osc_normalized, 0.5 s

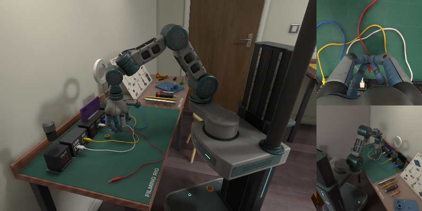R 481 -188 850, 0 0 -100, 96 28 0, 7, tips 0 -11 156, 10 0 155, 0 15 157, -17 0 157. Base. Camera 551 588 1361, -29 -84 -46, -95 32 0

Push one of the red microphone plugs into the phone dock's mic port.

[0.255, 0.038, 0.049, 0.009, 0.018, -0.129, 1.00, 0.000, 0.000, 0.000, 0.000, 0.000, 0.000, 0.000, 0.000, 0.000, 0.000, 0.000, 0.000, 0.000, 0.000, 0.000]
